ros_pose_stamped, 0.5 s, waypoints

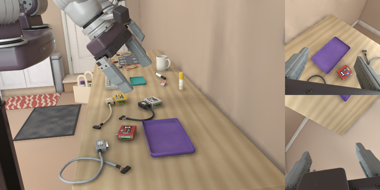R 419 -397 322, 56 -1 -83, 53 77 35, 94. L 441 -4 344, 48 -62 -62, -82 -57 -8, 94. Camera 366 -1003 491, 10 93 -34, 99 -12 -4
right_pose: {position: {x: 0.4193, y: -0.3971, z: 0.3219}, orientation: {x: 0.325, y: 0.898, z: 0.096, w: 0.279}}
right_gripper: {position: 0.0940}
left_pose: {position: {x: 0.4414, y: -0.0045, z: 0.3444}, orientation: {x: 0.789, y: -0.433, z: 0.400, w: 0.171}}
left_gripper: {position: 0.0940}

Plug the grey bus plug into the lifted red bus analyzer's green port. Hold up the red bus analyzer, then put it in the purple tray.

right_pose: {position: {x: 0.4044, y: -0.3549, z: 0.2819}, orientation: {x: 0.541, y: 0.828, z: 0.132, w: 0.070}}
left_pose: {position: {x: 0.4389, y: -0.0243, z: 0.2844}, orientation: {x: 0.758, y: -0.527, z: 0.342, w: 0.176}}
